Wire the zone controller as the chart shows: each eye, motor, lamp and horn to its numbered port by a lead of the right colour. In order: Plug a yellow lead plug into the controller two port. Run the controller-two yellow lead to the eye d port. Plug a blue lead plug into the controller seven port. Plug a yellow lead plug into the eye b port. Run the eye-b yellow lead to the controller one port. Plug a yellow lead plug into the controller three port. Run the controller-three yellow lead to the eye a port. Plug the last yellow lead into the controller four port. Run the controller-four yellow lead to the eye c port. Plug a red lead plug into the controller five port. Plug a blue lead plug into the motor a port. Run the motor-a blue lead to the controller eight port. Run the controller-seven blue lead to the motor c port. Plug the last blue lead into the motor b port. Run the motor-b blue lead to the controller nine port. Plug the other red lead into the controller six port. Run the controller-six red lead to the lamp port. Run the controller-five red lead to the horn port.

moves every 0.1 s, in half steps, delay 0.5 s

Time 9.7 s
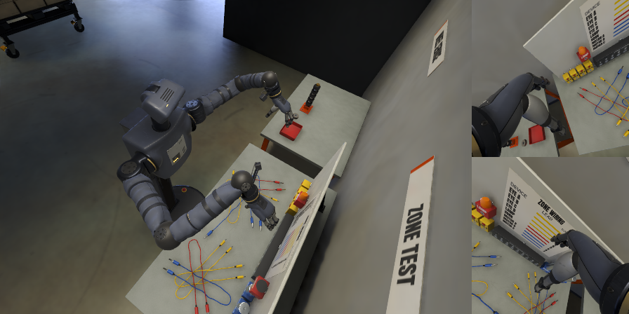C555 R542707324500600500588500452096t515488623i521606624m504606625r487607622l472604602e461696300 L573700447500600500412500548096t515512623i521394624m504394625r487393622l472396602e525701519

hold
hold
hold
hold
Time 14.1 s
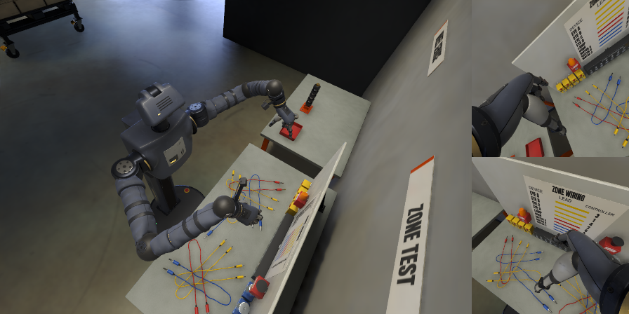C555 R532715339503580560590524464096t515488623i521606624m504606625r487607622l472604602e444713293 L575700432500600500418500557072t515512623i515395624m506456574r490460566l478461559e535701507

R459426482597502511500e455572505
R457424459600502514500e448570506
R457428435602500517500e446568510
R458436410604500521500e441566514
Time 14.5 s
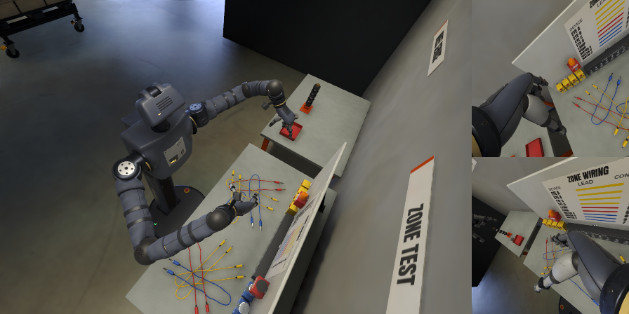C555 R527707352501535594591538484096t515488623i521606624m504606625r487607622l472604602e438726292 L575700432500600500418500557072t515512623i515395624m506456574r490460566l478461559e536701507

R457450389606500524500e436562517
R459466373607498526500e432558520
R461486362606496527500e430554522
R462510356604494528500e427548524
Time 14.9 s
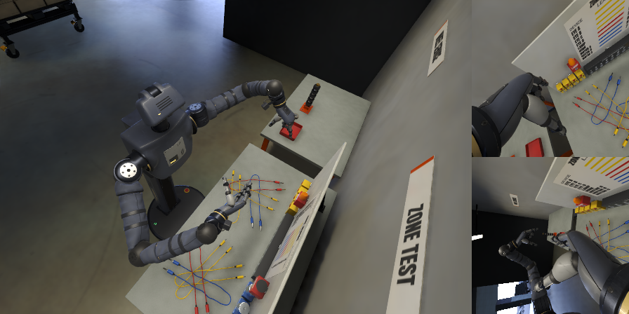C555 R518689349503467594588545513096t515488623i521606624m504606625r487607622l472604602e429741293 L575700432500600500418500557072t515512623i515395624m506456574r490460566l478461559e536701507

R462534356605492530500e424542528
R464554362605490530500e423534529
R463574375604488531500e423528529
R465590393601488530500e423522529
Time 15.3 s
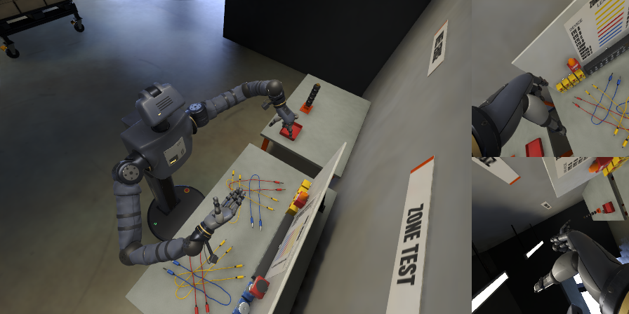C555 R510676325514412545581536546096t515488623i521606624m504606625r487607622l472604602e415753296 L575700432500600500418500557072t515512623i515395624m506456574r490460566l478461559e536701507

R464604413599486531500
R466614436598484532500
R465626453600484533500
R464642462611486535500e438500530
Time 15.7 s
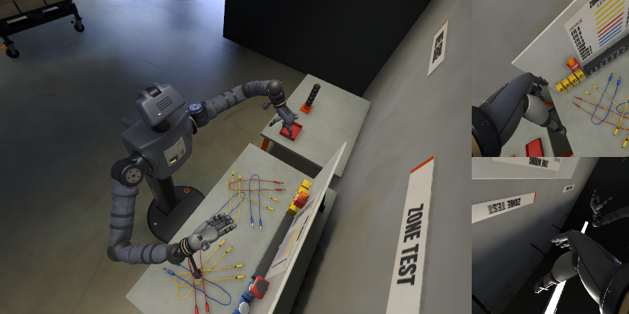C555 R502681292534410474572508568096t515488623i521606624m504606625r487607622l472604602e399761301 L575700432500600500418500557072t515512623i515395624m506456574r490460566l478461559e536701507

R462650470619490535500e450500527
R459648482619496532500e460498523
R449636496615504530500e465498519
R443622512612510529500e465494517
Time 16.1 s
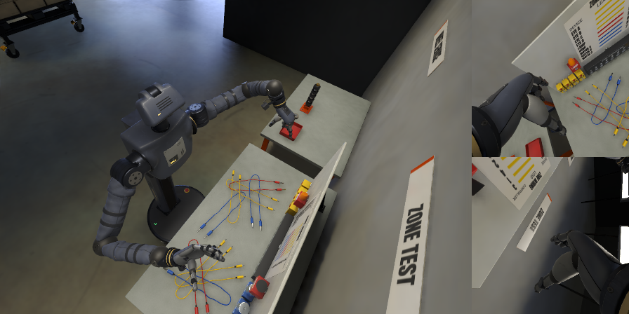C555 R495705271556459428567472569096t515488623i521606624m504606625r487607622l472604602e381763306 L575700432500600500418500557072t515512623i515395624m506456574r490460566l478461559e536701506

R438610526607514528500
R435598533597518528500
R433590536588522529500
R436580537579524530500
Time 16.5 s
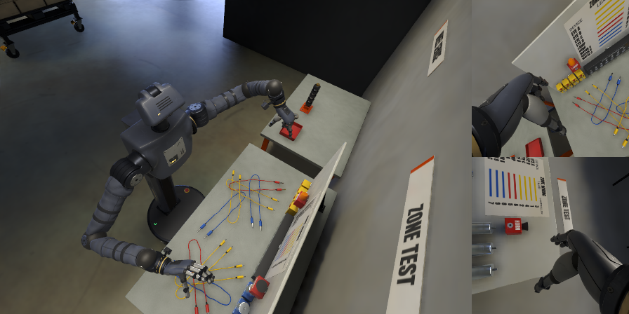C555 R487739265563537432573442536096t515488623i521606624m504606625r487607622l472604602e370762312 L575700432500600500418500557072t515512623i515395624m506456574r490460566l478461559e536701507

R437572536570528532500
R439564532562528530500e485498513
R441556531555528530500e487502513
R444548531551528528500e488500511
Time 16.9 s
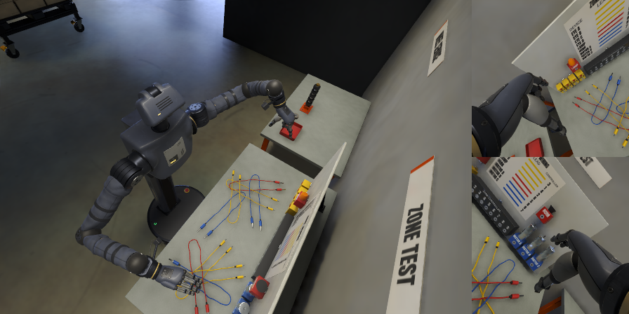C555 R474765272546586477585450484096t515488623i521606624m504606625r487607622l472604602e363762316 L575700432500600500418500557072t515512623i515395624m506456574r490460566l478461559e536701507

R447538529545526527500e487498509
R452532526539524524500e490496510
R458526524533522523500e491496508
R461520522526518521500e492496506
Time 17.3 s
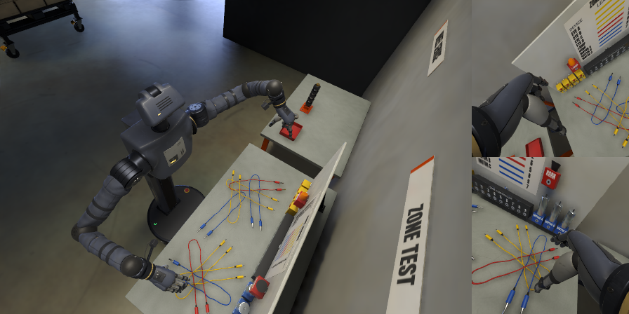C555 R459781281526594520585487449096t515488623i521606624m504606625r487607622l472604602e358761319 L575700432500600500418500557072t515512623i515395624m506456574r490460566l478461559e536701507

R468516517522516519500e492498503
R476512514517512515500e495498503
R482508510512510511500
R487504506509506506500
